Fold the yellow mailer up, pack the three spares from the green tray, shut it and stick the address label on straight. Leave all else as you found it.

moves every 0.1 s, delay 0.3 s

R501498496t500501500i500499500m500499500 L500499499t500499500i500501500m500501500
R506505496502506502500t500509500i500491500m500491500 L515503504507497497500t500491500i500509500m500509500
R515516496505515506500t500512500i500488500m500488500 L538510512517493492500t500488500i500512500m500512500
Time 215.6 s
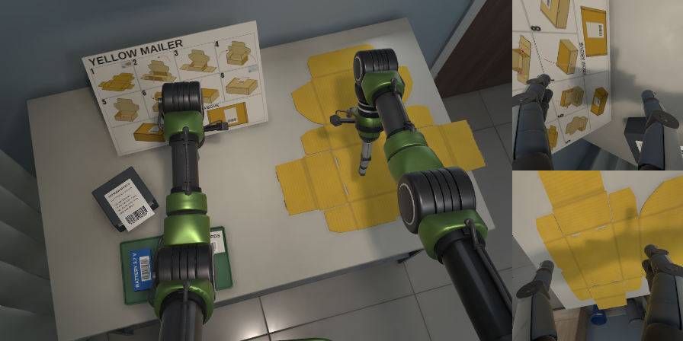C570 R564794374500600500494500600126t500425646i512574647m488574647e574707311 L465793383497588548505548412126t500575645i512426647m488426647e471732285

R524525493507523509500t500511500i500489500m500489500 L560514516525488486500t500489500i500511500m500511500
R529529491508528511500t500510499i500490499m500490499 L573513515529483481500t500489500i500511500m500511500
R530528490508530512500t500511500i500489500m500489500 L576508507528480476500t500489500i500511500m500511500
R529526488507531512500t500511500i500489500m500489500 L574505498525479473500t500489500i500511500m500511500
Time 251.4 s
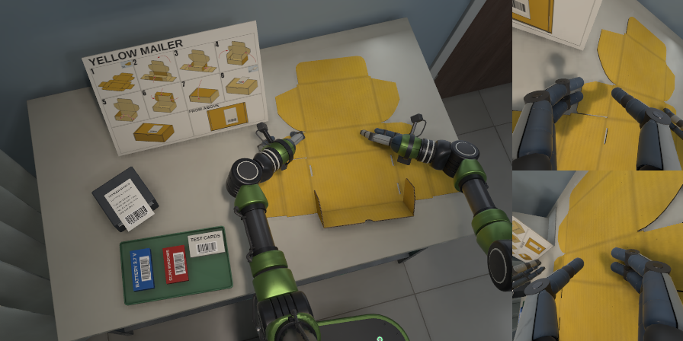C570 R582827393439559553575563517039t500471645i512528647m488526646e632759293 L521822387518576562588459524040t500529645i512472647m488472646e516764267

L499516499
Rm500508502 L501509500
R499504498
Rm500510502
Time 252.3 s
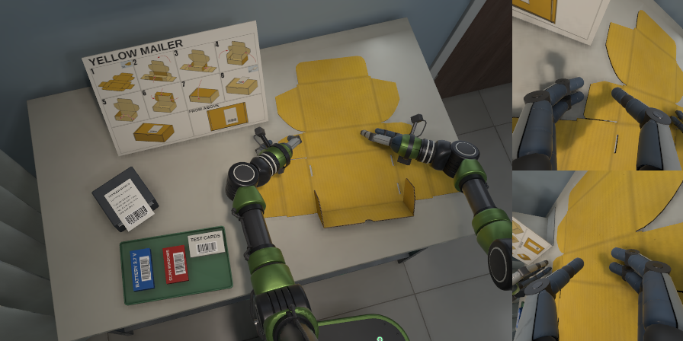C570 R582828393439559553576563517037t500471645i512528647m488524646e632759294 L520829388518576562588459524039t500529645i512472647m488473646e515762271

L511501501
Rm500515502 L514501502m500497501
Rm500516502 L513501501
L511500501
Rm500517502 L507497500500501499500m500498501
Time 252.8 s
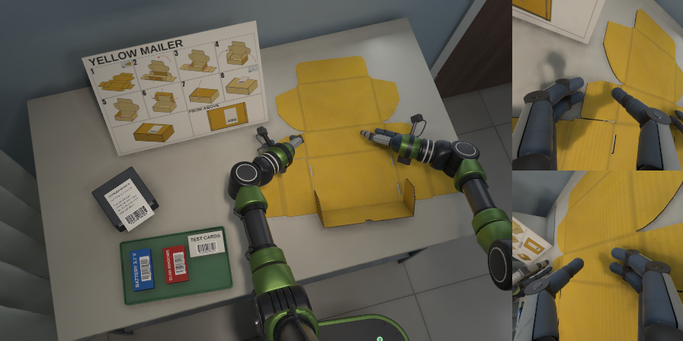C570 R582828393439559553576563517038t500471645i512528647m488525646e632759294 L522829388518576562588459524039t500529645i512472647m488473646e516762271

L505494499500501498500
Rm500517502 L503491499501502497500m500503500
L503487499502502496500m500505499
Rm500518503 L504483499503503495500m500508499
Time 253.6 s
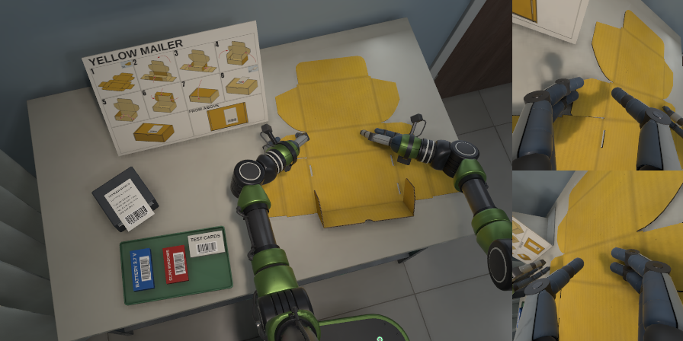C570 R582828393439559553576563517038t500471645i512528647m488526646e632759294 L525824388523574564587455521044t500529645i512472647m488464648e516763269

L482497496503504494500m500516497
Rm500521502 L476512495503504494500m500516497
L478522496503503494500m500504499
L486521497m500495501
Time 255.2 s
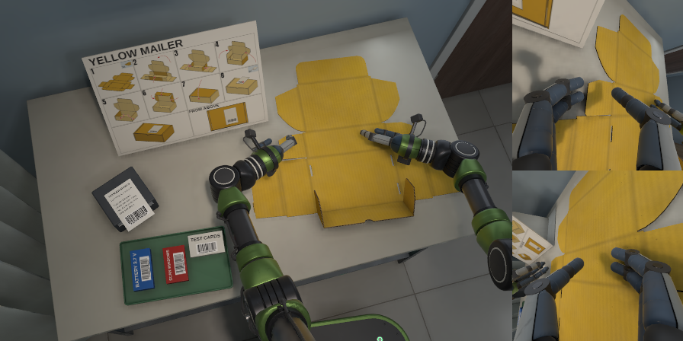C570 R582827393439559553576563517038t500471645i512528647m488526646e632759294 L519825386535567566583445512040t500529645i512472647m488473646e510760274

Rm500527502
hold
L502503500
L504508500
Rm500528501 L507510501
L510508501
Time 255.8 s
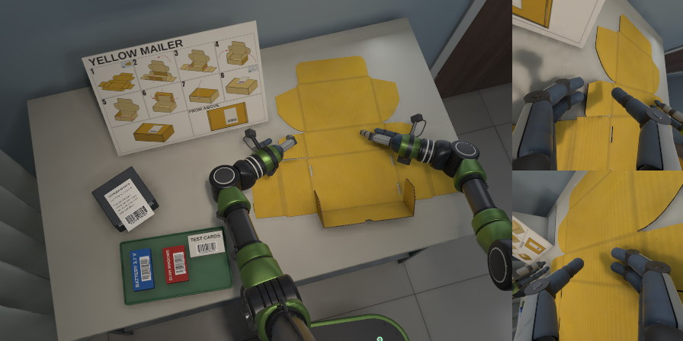C570 R582827393439559553576563517039t500471645i512528647m488526647e632759294 L519826387535567566583445512040t500529645i512472647m488473646e510760275

L510504502
Rm500528501 L509500501
Rm500528501 L506496501
Rm500529501 L505492500
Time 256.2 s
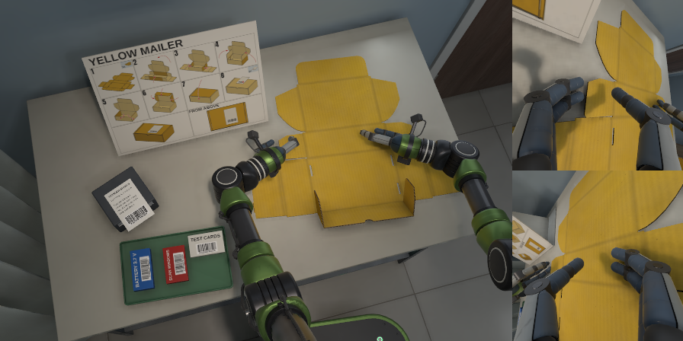C570 R582827393439559553576563517039t500471645i512528647m488527646e632759294 L521828387535567566583445512040t500529645i512472647m488473646e511759276

L505488501
L506486500m500502500
L507485501
L509485501m500503500
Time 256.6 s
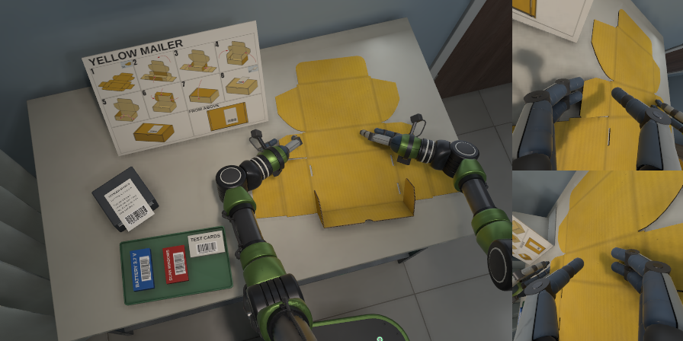C570 R581827393439559553576563517039t500471645i512528647m488527646e632759294 L523826387534567566583445512041t500529645i512472647m488470646e512760275

Rm500529501 L510485501m500504500
L511486501m500505500
L504489501
L491493499m500505500
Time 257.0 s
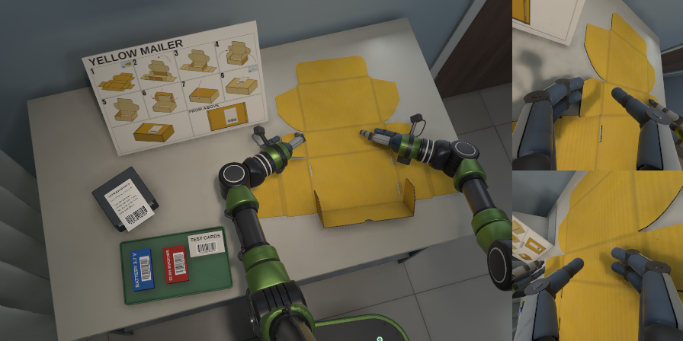C570 R581827393439559553576563517039t500471645i512528647m488527646e632759294 L525822387534567566583445512041t500529645i512472647m488469647e513762272

L481503498
Rm500530501 L477516497m500503499
L481522497m500501499
L488517498m500498500
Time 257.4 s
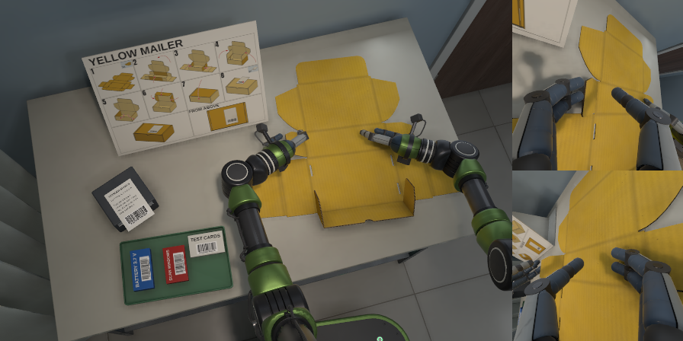C570 R581827393439559553575563517039t500471645i512528647m488527646e632759294 L524819387535567566583445512039t500529645i512472647m488473647e513762271

L495509499
hold
hold
hold
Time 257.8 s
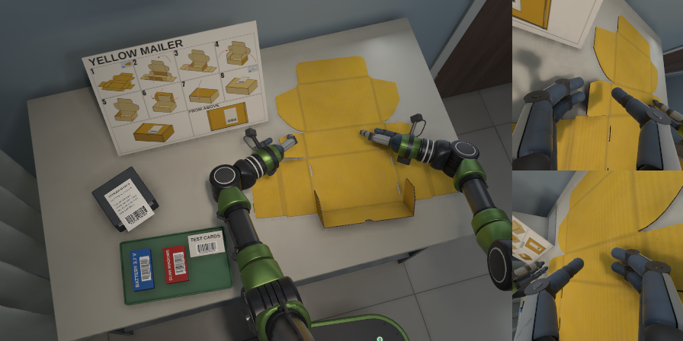C570 R581827393439559553576563517039t500471645i512528647m488527646e632759294 L519825387535567566583445512039t500529645i512472647m488473647e511760274

L504506500501501500500
L508511501501501499500
Rm500531501 L516511502
L521505503
L523492503500501499500
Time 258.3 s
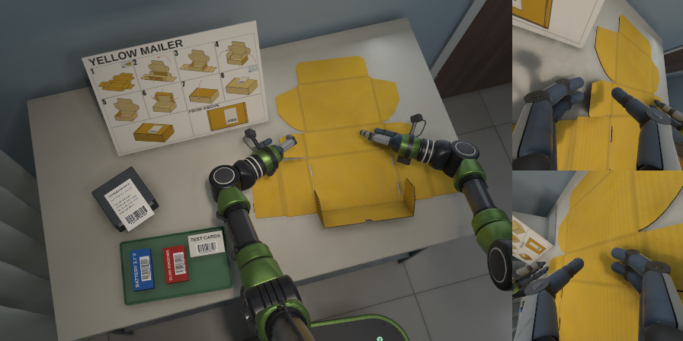C570 R581827393439559553576563517039t500471645i512528647m488527646e632759294 L519826387535566566583445511040t500529645i512472647m488473647e510760275

L521481503501501498500
L522473503502502497500
L527471502502503496500
L534475503503503495500
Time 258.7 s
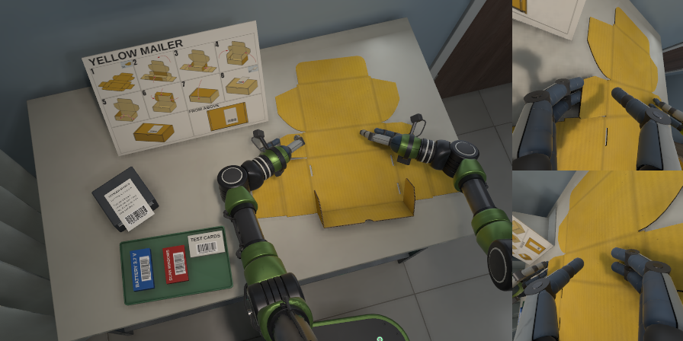C570 R581827393439559553576563517039t500471645i512528647m488528646e632759294 L525825388536566566582444511041t500529645i512471647m488472647e512760275

L539481504503503495500i500503500
L540489505503503495500
L539498505503503495500i500501500m500502499
L535508505
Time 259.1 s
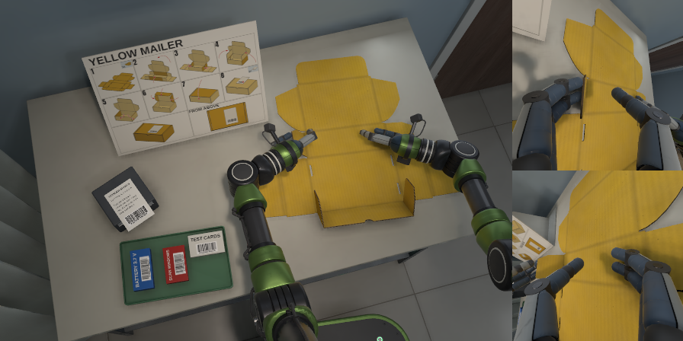C570 R581827393439559553576563517039t500471645i512528647m488528647e632759294 L535817388541562566580440507041t500529645i512471647m488471647e516762271

L530514505
L524519504m500503499
R501506498 L518521502
R501501499 L512522501m500502500
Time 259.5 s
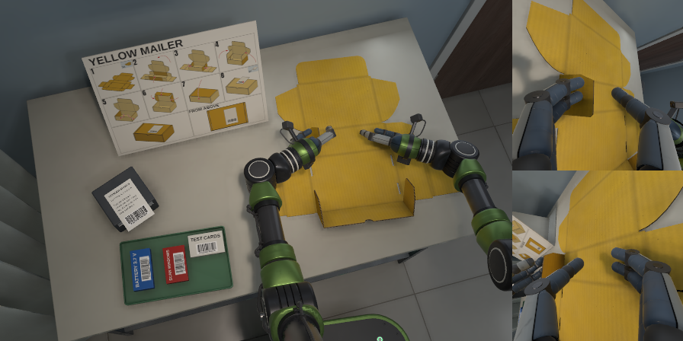C570 R581827393439559553576563517039t500471645i512528647m488528647e632759294 L546818390545559567577437503040t500529645i512473646m488471646e519761274

R503494499 L508520501
R514484502499501498500m500530501 L505515500
R528477504499502496500 L503510500m500499501
R542480506498504495500m500518500 L501506499m500498501
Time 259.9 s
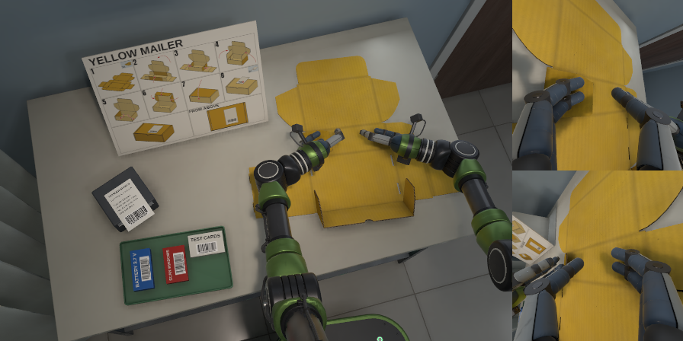C570 R581826393439559553576563517041t500471645i512528647m488532648e632759293 L551825390546559567577436503039t500529645i512473646m488474646e520759278

R552486508499504494500m500502500 L501506498m500495502
R557494509499504494500m500480500 Lm500493502
R558501510499504494500m500474499 Lm500491502
R549513509498504494500m500478498 Lm500489503
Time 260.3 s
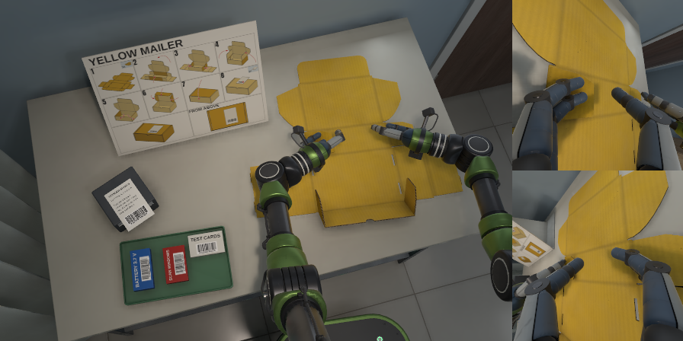C570 R592821394444563554579560513053t500471645i512528647m488556648e635762287 L551827391545559567577437503036t500529645i512473646m488479645e519758281

R538525506498504494500 Lm500487503
R523524503498503495500 Lm500485503
Lm500484504
Lm500482504
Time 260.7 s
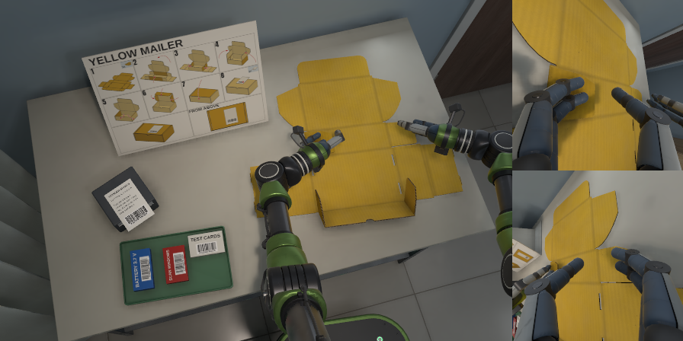C570 R609824397450567555583555509040t500471645i512528647m488530647e639760290 L551827391545559567577437503036t500529645i512473646m488480645e519758281

R501501500500500499500 Lm500481504
Lm500480504
Lm500479504
Lm500478503
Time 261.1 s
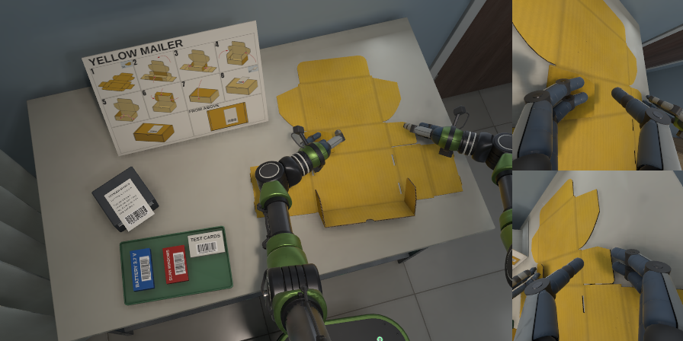C570 R612827397453569555585553507040t500471645i512528647m488529647e640759292 L552827391545559567577437503037t500529645i512473646m488478645e519758281

Lm500477503
Lm500476503
R500500501 Lm500475503
Lm500474503
Lm500473503
Lm500472503
Lm500471503
Lm500470503
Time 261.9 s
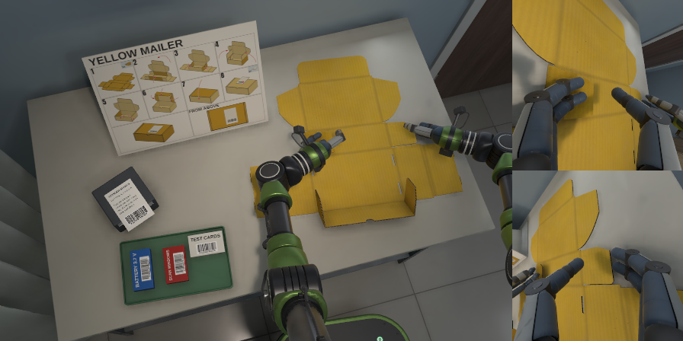C570 R612827398453569555585552507040t500471645i512528647m488529647e641759293 L552826391545559567577437503037t500529645i512473646m488477645e520758281

Lm500469502
R500501500500500501500 Lm500469502
R501504500501499502500 Lm500468502
R499504499501499503500 Lm500467502
R494503499
R491502498 Lm500466502
R491502498 Lm500465501
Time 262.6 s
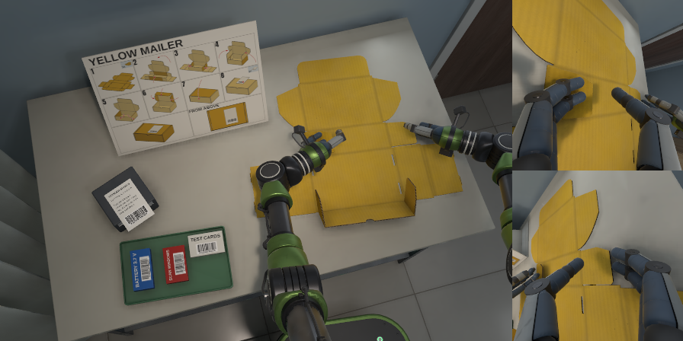C570 R612828398452568555584553508040t500471645i512528647m488529647e641758294 L552826391546559567577437503038t500529645i512473646m488476646e520758281

R493500499
R494498499 Lm500464501
R494494499
R493489499 Lm500464501
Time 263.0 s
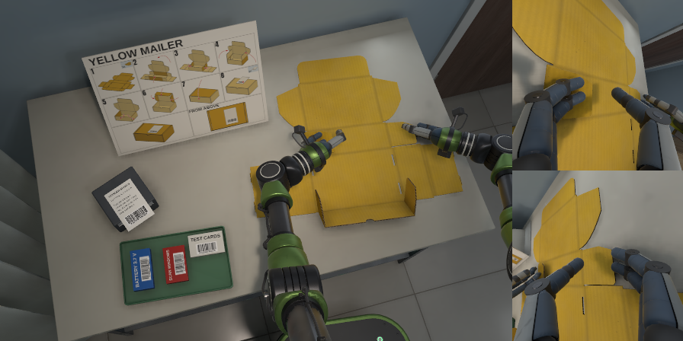C570 R611828397451567555583555509039t500471645i512528647m488528646e640758294 L552826391546559567577437503038t500529645i512473646m488475646e520758281

R492484498
R490481498m500495499 Lm500463500
R487481498m500493499 Lm500462500
R485482498m500490499
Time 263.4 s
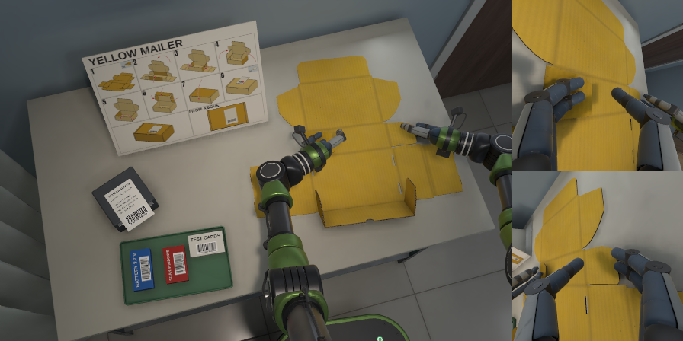C570 R609826397451567555583554508042t500471645i512528647m488533647e640760291 L552826391546559567577437503038t500529645i512473646m488475646e520758281

R492486499m500488498
R507492501m500486498
R519504502m500486498
R524518504
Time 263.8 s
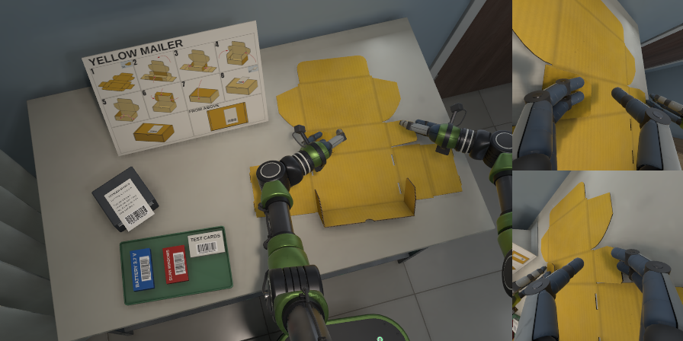C570 R607820397451567555584554508043t500471645i512528647m488536647e638762287 L552826391545559567578437503040t500529645i512473646m488471646e520758281

R520522503m500497500 Lm500466500
R512517502m500504501
Rm500506501
Lm500467500
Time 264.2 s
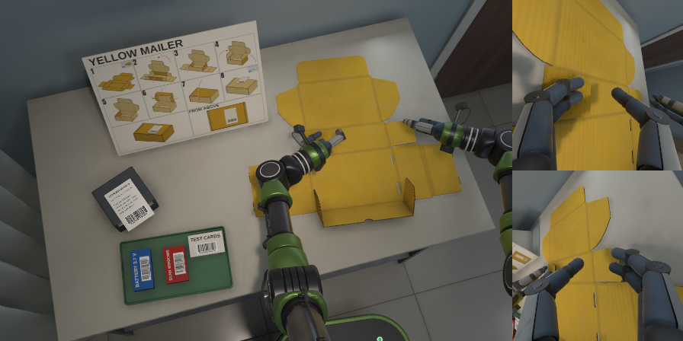C570 R611822397450567555583555509036t500471645i512528647m488522646e641760291 L552825391545559567577437503040t500529645i512473646m488471646e520758281

Rm500503500
Lm500467501
R499501500m500501500 Lm500468501
R496507500500499501500
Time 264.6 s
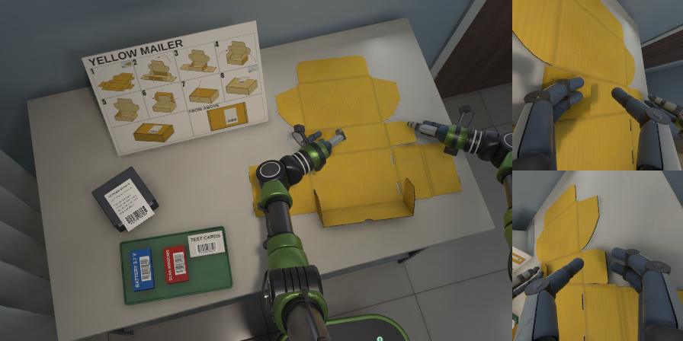C570 R614825398450567555583555509039t500471645i512528647m488527647e642759293 L552826391545559567578437503040t500529645i512473646m488471646e520758281

R492512499
R488511499 Lm500468501
R486506499
R487498499
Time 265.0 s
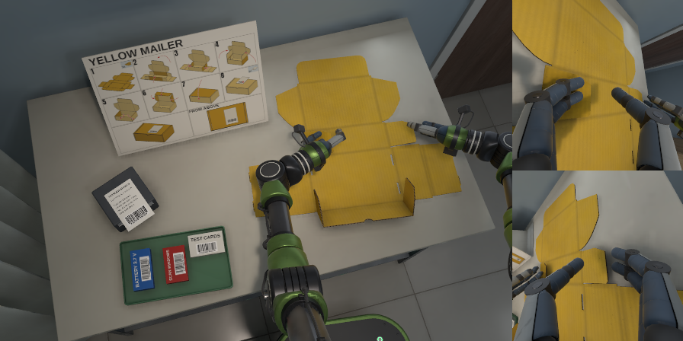C570 R613827397449567555583555509039t500471645i512528647m488528646e642758294 L552826391545559567578437503040t500529645i512473646m488471646e520758281

R489492498 Lm500469501
R490488498
R489485498500500501500
R485484497501499502500
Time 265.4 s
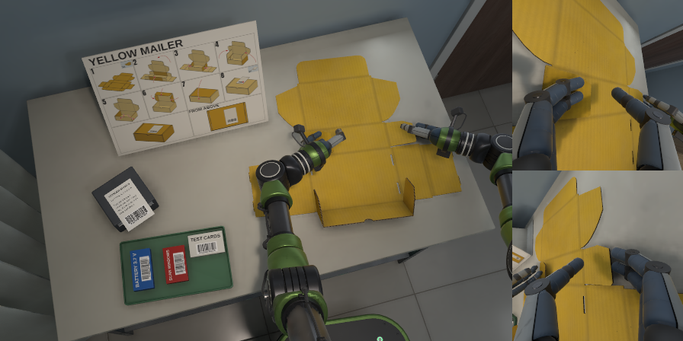C570 R609828397449567555583556509039t500471645i512528647m488528647e640758294 L552826391545559567578437503040t500529645i512473646m488472646e520758281

R482482497501498504500
R479482497501498504500
R477483496501498504500m500498500
R470485495501497504500i500499500
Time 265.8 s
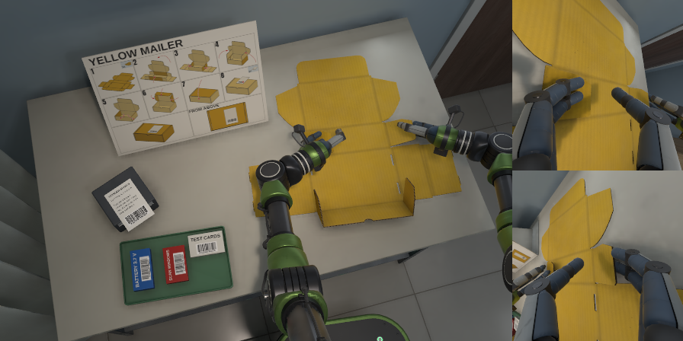C570 R605822397448565555582557510041t500471645i512529647m488530647e638760290 L552826391545559567578437503040t500529645i512473646m488472646e520758281

R466487494501497505500 Lm500470501
R462492494501497505500 Lm500470502
R462499494501497505500
R465508494
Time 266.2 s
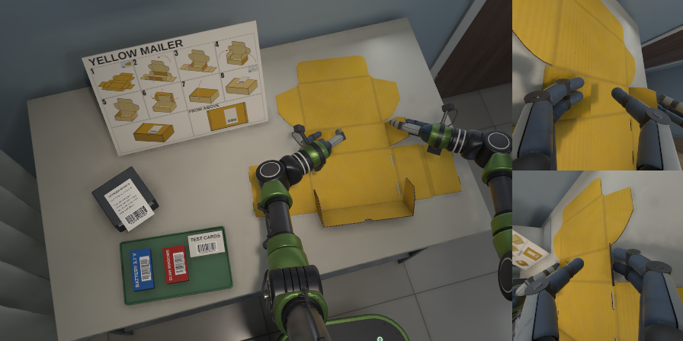C570 R597817395444562554579560513040t500471645i512529647m488529647e636762287 L552826391545559567578437503040t500529645i512473646m488472646e520758281

R470514495
R476520496m500497499
R482522497
R488522498500500501500
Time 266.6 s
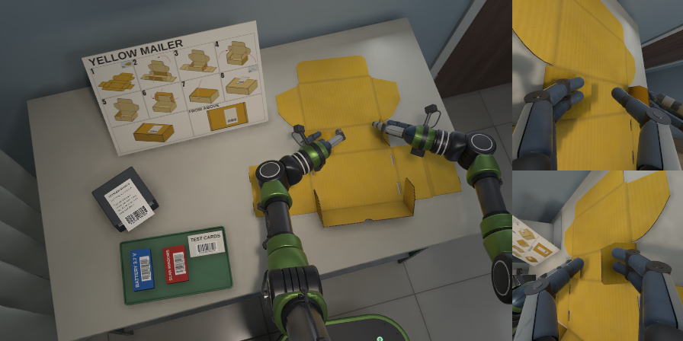C570 R585818394440559553576563516040t500471645i512528647m488529647e633762288 L552826391545559567578437503040t500529645i512473646m488472647e520758281

R493520499 L500507497499500500500
R496515500 L497495498497499502500
R498510500 L492481499495497506500
Rm500502501 L482470498494494509500m500471500
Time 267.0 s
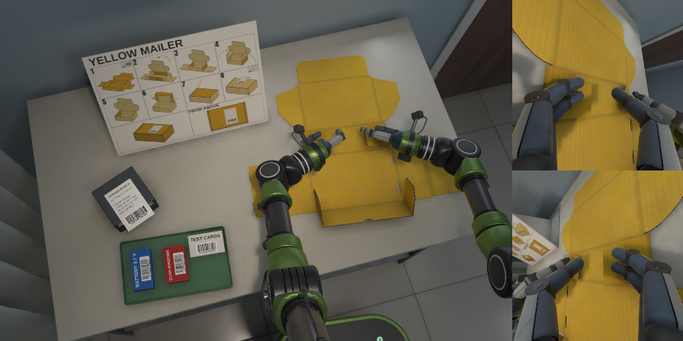C570 R580825393439559553575564516039t500471645i512528647m488527646e631760292 L552826391545559567578437503040t500529645i512473646m488472647e520758280

R499504498m500505502 L472465498493492512500
Rm500508503 L463467497493490513500m500499499
R500500497500500499500m500510504 L461473496492490513500m500521499
R504489499499502496500m500511504 L470483497494492510500m500526499
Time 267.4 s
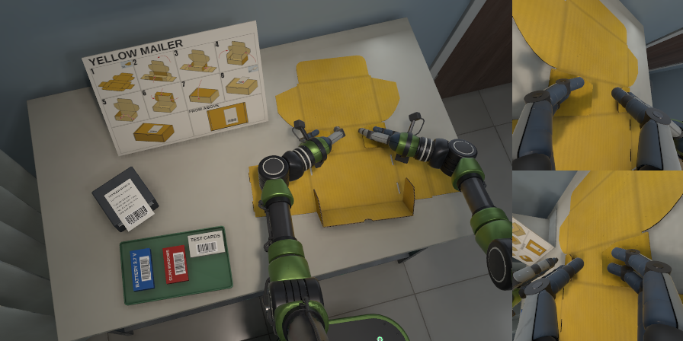C570 R580827394439559553575564516036t500471645i512528647m488521644e631759294 L547819391537567565583445510053t500529645i512473646m488445648e520762272

R509476500498504492500m500512503 Lm500522498
R519467503497507489500m500512502 L493496499
R527463505497509487500 Lm500505499
R535468506496510485500
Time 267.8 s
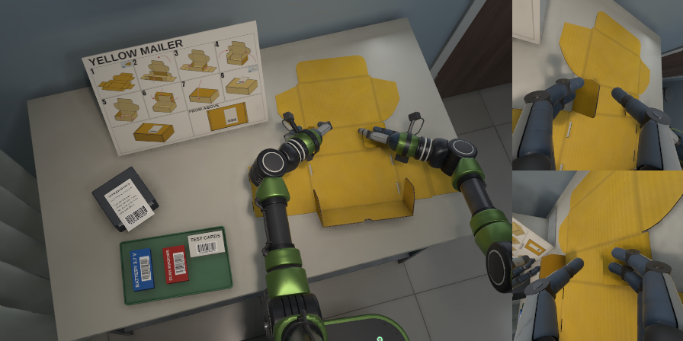C570 R581825394442562553578561514040t500471645i512528647m488528648e631761290 L537813391522575563587456521042t500529645i512473646m488467647e520764267

R535473504496510484500m500497499 L497500497
R519474488496506481500m500494499 L478502488m500501500
R497473469496501478500 L456505477500500501500
R478477448496498475500 L438507467
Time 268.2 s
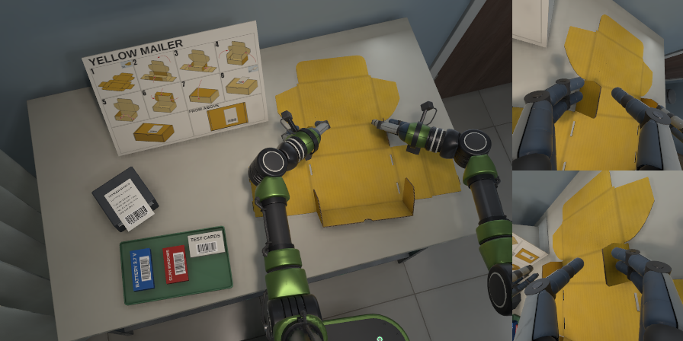C570 R591815395458572555587548504043t500471645i512528647m488534648e632764281 L536812390521575563587457522040t500529645i512473646m488471646e520764267

R467484435495497474500 L431508460499499501500
R464497430495497474500 L436511452499499501500
R466509434495496475500 L446516443
R475533452495496475500 L458521436499499501500
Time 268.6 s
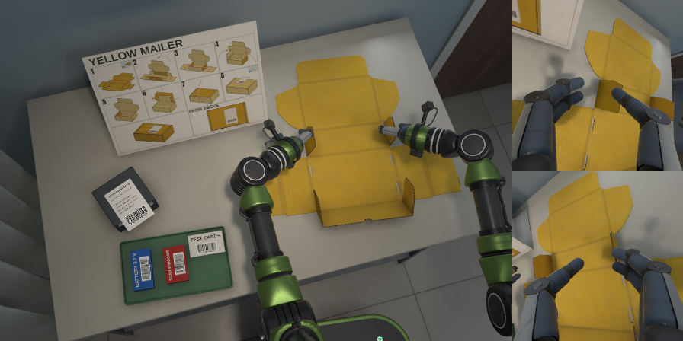C570 R588808383478583551597525502040t500471645i512528647m488529647e630768269 L520814383521575563588457522040t500529645i512473646m488472646e517766261

R485550472495496476500 L467522435499499501500
R494546487496497483500 L479516451
R498528495 L490509472
R500511498499499497500 L497503489
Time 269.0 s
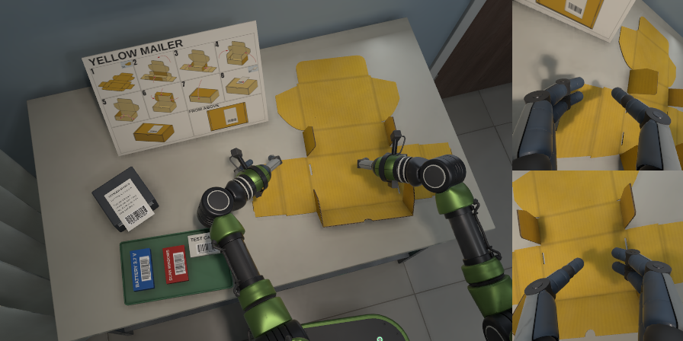C570 R578815366500589545600497505040t500471645i512528647m488528647e629769261 L504820364520576562588458523040t500529645i512473646m488472646e517768250

hold
hold
hold
hold
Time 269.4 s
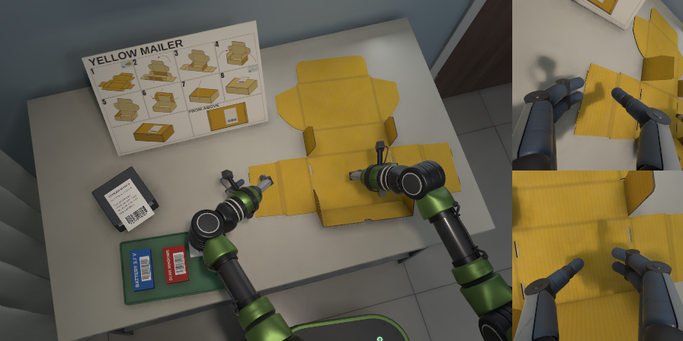C570 R578823365507590543599489507040t500471645i512528647m488528647e628768263 L501822357519576562588459524040t500529645i512473646m488472646e518769246

hold
R501499499 L501499499
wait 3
R501515499 L501508499500500501500
R500529499 L501517498
R500535499 L502521499
R500529499 L502519499
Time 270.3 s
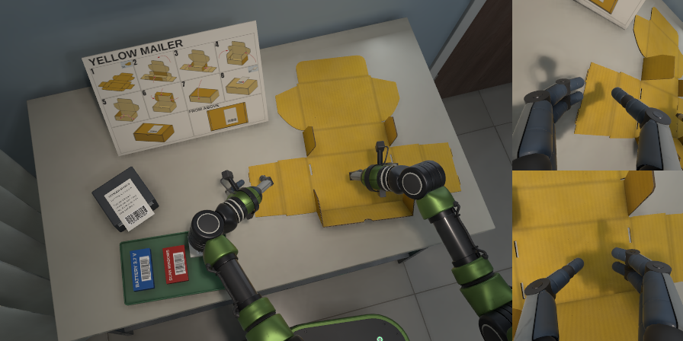C570 R578823365506590543599490507040t500471645i512528647m488528647e628768263 L501823357519576562588459524040t500529645i512473646m488472646e518769246

R501518499 L504512500
L507506500
Rm500499500 L511502501
R502509498499500499500t500497502 L514501502
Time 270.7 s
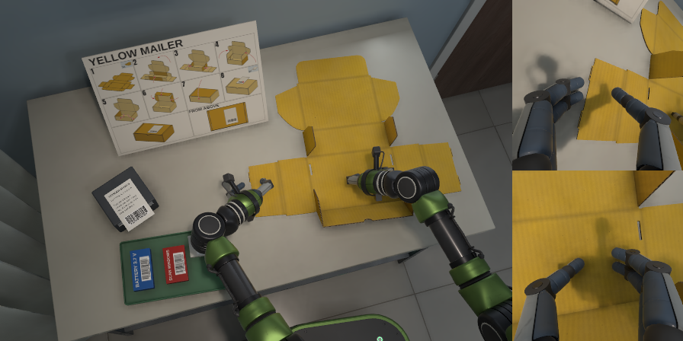C570 R577831365506590544599490507039t500473644i512528647m488529647e627768264 L501829357518576562588459524040t500529645i512473646m488472646e517768247

L513500502500500499500
Rt500496502m500498500 L511499501501501498500m500499501
R503509498 L507498500502503496500
Rt500494502 L505495499503504494500
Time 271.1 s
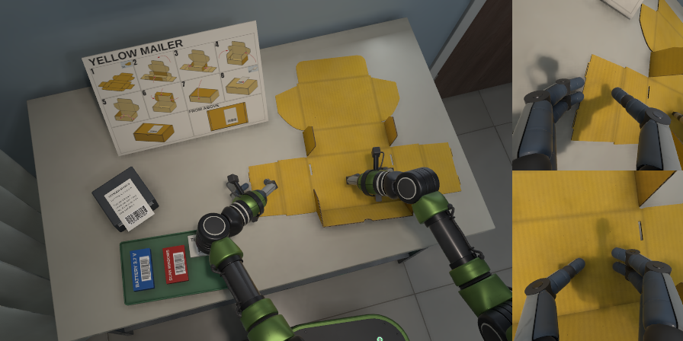C570 R577832365506590544599490507038t500473645i512528647m488530647e627768264 L504829357518576562588460524040t500529645i512473646m488471646e518769246

Rm500497499 L504492498504506491500m500506500
Rt500493502m500496499 L504489498506507489500m500508499
L504485498507507488500m500511498
Rt500492503 L505483498507508488500m500514498
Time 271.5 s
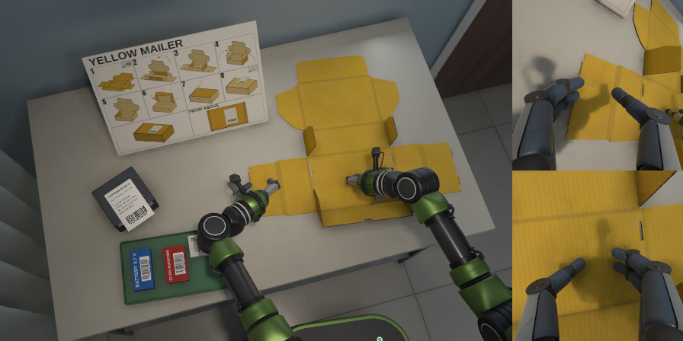C570 R577831365505590544599490507038t500474645i512528647m488530647e627768264 L506828357524574563587455520043t500529645i512473646m488465648e518769247

Rm500500501 L508482499507508488500m500517497
Rt500490503m500501501 L510482500506507489500m500520497
L512482500505506490500m500522496
Rt500487503 L513483501504504492500m500514497
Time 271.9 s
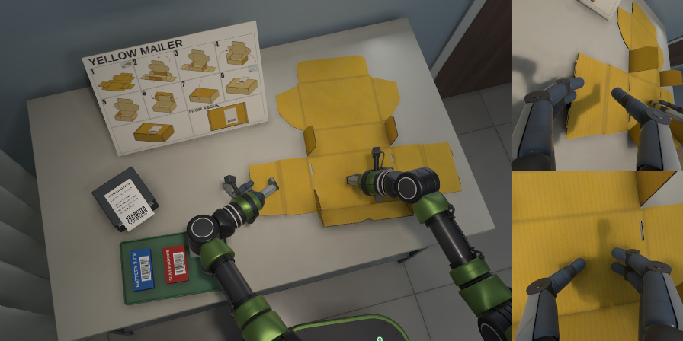C570 R577832365505590544599491507035t500475645i512528647m488527646e627768264 L506822356537566566582444509045t500529645i512473646m488461648e515768249

Rm500502501 L511483501504503495500m500498500
Rt500486502 L508485501501502496500m500492502
Rt500486502m500503500 L491490499493501495500
Rt500485502 L473497497484500494500
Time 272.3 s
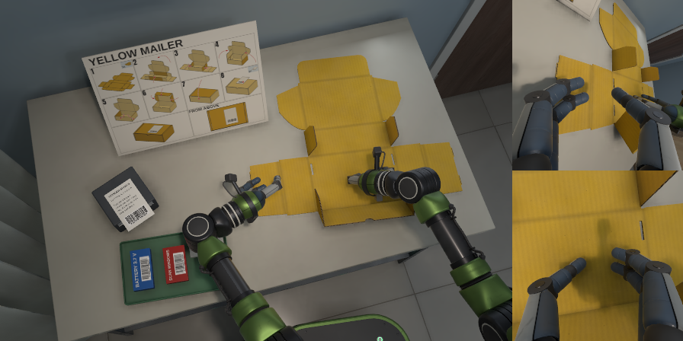C570 R578831365505590544599491507036t500474645i512528647m488526647e627768264 L511817356547559566577436502036t500529645i512473646m488480645e515768250

Rt500485502 L460508497478499493500
Rt500485502 L459521497474498492500m500499500
Rt500484502m500499500 L473533499473498492500
Rm500499500 L490539501473498493500
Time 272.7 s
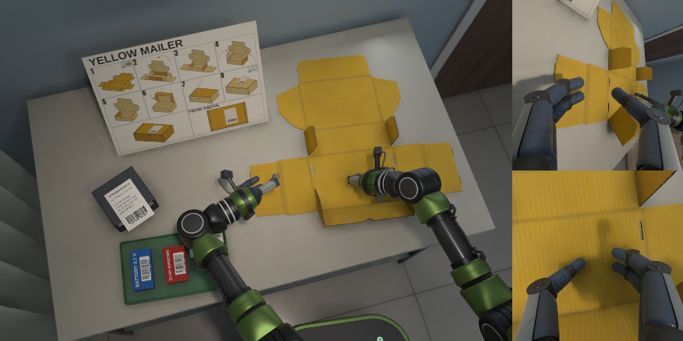C570 R578831365505590544599491507038t500473645i512528647m488529647e627768264 L505815356550564559573433510039t500529645i512473646m488473646e511767254

Rt500483502 L501531501480498495500
hold
Rt500482502
Rm500499500
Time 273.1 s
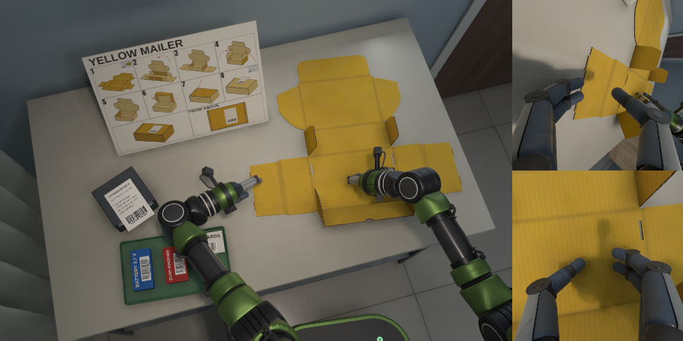C570 R578831365505590544599491507038t500473645i512528647m488529647e627768264 L499826355555573540568433530040t500529645i512473646m488472646e503763264

L500501500
Rt500482503
hold
hold
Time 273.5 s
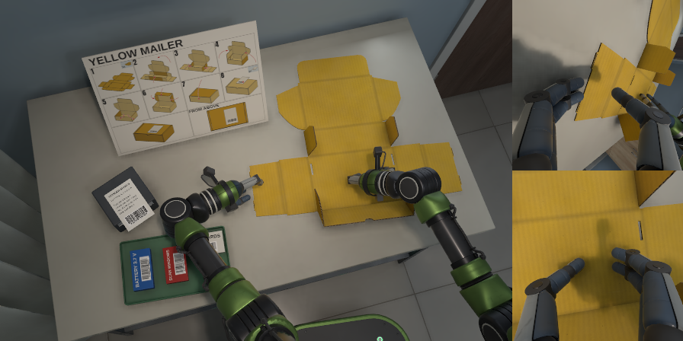C570 R578831365505590544599491507039t500471645i512528647m488528646e627768264 L500828355555575538567434534040t500529645i512473646m488472646e503762265

hold
Rt500482502
L499501501
hold
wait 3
